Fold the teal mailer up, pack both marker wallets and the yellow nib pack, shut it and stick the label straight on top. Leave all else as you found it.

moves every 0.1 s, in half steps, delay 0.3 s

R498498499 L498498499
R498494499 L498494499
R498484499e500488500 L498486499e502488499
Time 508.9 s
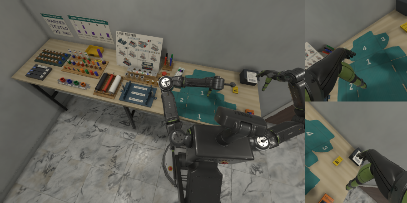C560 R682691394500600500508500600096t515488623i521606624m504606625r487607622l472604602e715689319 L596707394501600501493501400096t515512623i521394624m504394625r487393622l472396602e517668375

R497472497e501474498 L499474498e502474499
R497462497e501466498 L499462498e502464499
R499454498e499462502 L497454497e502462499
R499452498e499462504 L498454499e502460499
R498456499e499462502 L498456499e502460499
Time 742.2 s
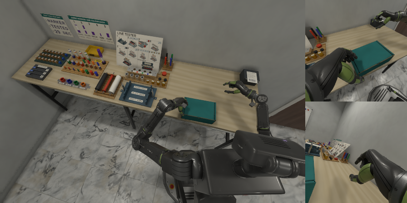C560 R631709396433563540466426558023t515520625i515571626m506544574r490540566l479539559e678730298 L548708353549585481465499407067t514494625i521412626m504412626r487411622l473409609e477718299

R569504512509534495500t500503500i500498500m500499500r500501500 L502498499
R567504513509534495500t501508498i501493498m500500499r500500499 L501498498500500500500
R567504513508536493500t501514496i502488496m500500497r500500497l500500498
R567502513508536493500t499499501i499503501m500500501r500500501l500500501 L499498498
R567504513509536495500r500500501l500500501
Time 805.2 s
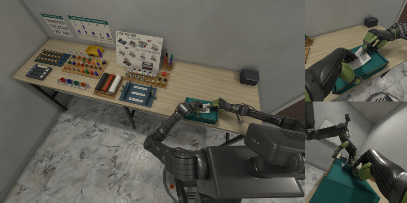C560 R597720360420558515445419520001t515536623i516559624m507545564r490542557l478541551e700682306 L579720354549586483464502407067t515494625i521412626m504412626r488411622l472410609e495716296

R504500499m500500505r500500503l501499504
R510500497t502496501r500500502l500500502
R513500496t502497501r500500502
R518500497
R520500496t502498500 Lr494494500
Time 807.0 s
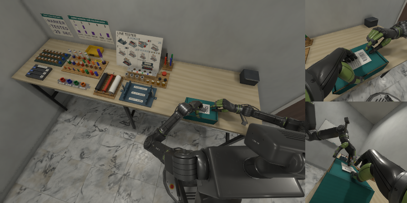C560 R602720358420558514445419520012t516528625i515565625m507544574r490541566l479539559e703680303 L579720354549586483464502407067t515494625i521412626m504412626r487411622l472410609e495716296

Lr496494500
R500498500
R515488495
R531478493 L498512501
R539474490 L502502499
R540472488t500495500i500506500 L510492497
R545464469t500483500i500518500 L531492493
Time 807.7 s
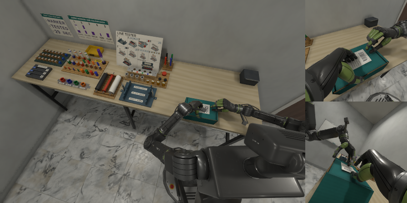C560 R604719359420558514445419520011t516528625i515565625m507544574r490541566l479539559e703679302 L579720354549586483464502407067t515494625i521412626m504412626r488411621l472410609e495716296

R551456449t500472500i500529500 L547496490r498498500
R552452438t500468499i500530499 L534508489r499501500
R551454440i500520499 L513518494r500503500
R529472464t500486498i500512498 L499518496r500504501
L497514497r501504501
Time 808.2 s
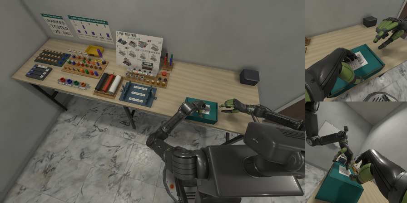C560 R616710352420558515445419521036t515513625i515582626m507544574r490541566l479539559e712670291 L586719353548586481464499407067t515494625i521412626m504412626r483405622l472410609e500717299

R496500501 L499502496r501505501
L505492490r501506501
L522490476r501507501
L535492464r501503500
L538498459r501500500
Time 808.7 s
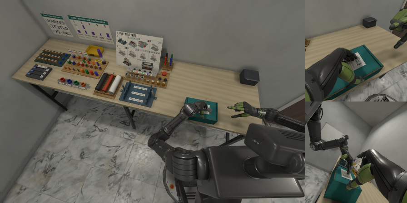C560 R624704344420558515446419521072t515488623i515605624m507544574r490541566l479539559e716663281 L587720352548586482464501407067t515495625i521412626m504412626r486406621l472410609e501717299

L533504465
L517512480
L504518493
Lr500499500
hold
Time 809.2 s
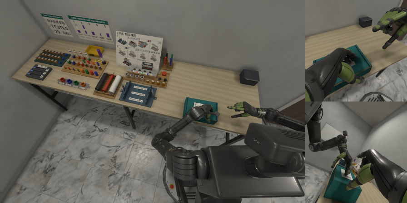C560 R624704344419557515446419521072t515488623i515605624m507544574r490541566l479539559e716663282 L596719344548586480464499407067t515495625i521412626m504412626r487412622l472410609e508720299

L500500500r498499500
L502488506
L506486527r498499500
L508490548
L510496553r500500501
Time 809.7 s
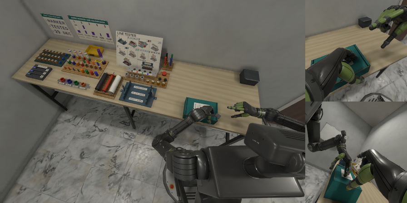C560 R623704344419557514446419521072t515488623i515605624m507544574r490541566l479539559e716663282 L597720344548586482464500407067t515495625i521412626m504412626r489412621l472410609e508720298

L507502544r501500500
L503510524
L499516504
L499514496
L499510496
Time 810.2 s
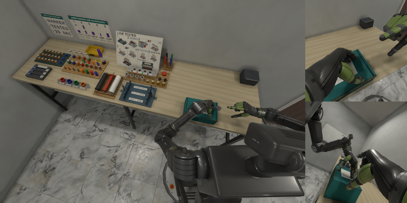C560 R624704344419557514446419521072t515488623i515605624m507544574r490541566l479539559e716663282 L600719355548585480464498407067t515495625i521412626m504412626r487411622l472410609e512717305

L495498497r498499501
L489488499
L464486507r498499501
L441490512r499500500
L431496513r500501500
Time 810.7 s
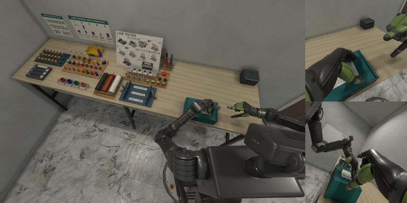C560 R624704344419557515446419521072t515488623i515605624m507544574r490541566l479539559e716663282 L599720356548586481464500407067t515495625i521412626m504412626r489411621l472410609e512717305

L431498513
L435500514r501500500
L445504511
L466512506
L490518501
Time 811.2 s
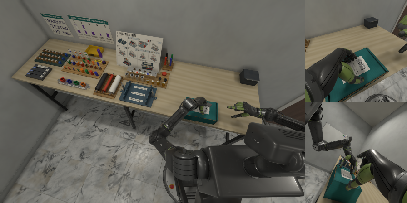C560 R623704344419557514446419521072t515488623i515605624m507544574r490541566l479539559e716663282 L585718359548585480464499407067t515495625i521412626m504412626r487411622l472410609e502715303

L499514498
L499510496
L498498494r498499501
L498488488r497499501
L493488469
